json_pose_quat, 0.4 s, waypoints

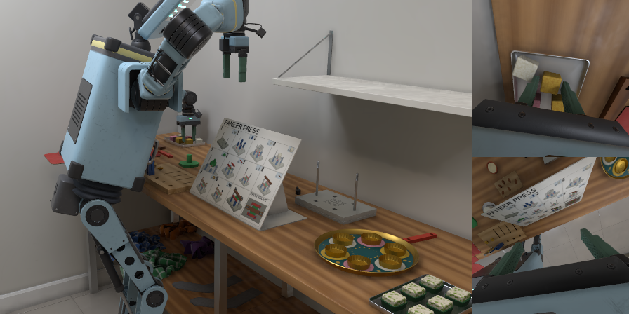R 290 -320 441, 0 0 -100, 0 -100 0, 110. L 449 612 32, 0 -1 -100, -100 -9 0, 42. Base. Camera -345 -1788 603, 39 89 -25, 92 -40 2
{"right": {"position": [0.290, -0.320, 0.441], "rotation": [0.001, -1.000, 0.000, -0.001], "gripper": 0.110}, "left": {"position": [0.449, 0.612, 0.032], "rotation": [0.005, 0.740, -0.673, 0.005], "gripper": 0.042}, "base": [0.000, 0.000, 0.000]}

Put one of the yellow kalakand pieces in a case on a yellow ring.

{"right": {"rotation": [0.000, -1.000, 0.000, -0.001]}, "left": {"position": [0.449, 0.612, 0.030], "gripper": 0.038}}
